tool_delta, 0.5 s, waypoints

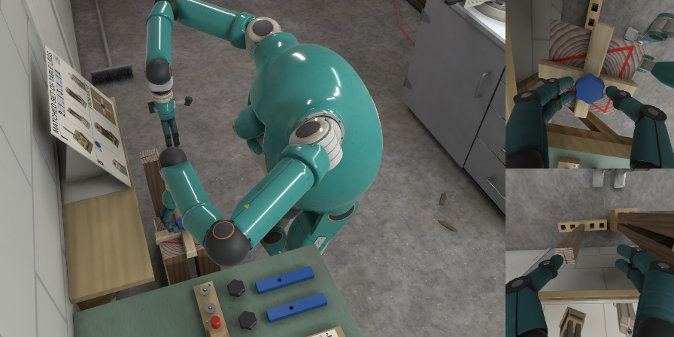R -272 1031 1142, 0 100 2, 31 2 -95, 75, tips 0 -47 145, 12 46 147, -12 45 147. L -205 1089 846, 0 100 0, 87 1 49, 45, tips 0 31 145, 12 -31 147, -12 -30 147. Base. Camera 1966, -1 72 69, 100 1 0

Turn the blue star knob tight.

R500500499500500499501t500500500i500500500m500501500 L501500500500500370501t500501500i500500500m500500500 B500500500
